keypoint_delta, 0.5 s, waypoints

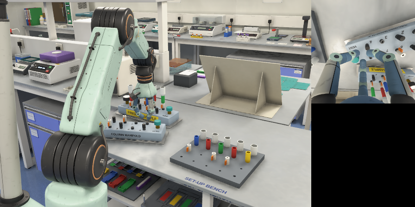R -57 514 1173, 0 100 1, -49 -1 87, 20, tips 0 -18 146, 16 9 146, -16 9 146. Base. Camera 635, -1 37 93, 100 4 0

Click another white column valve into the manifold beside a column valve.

R654517380491499499509500496t500501500i499500500m500500500
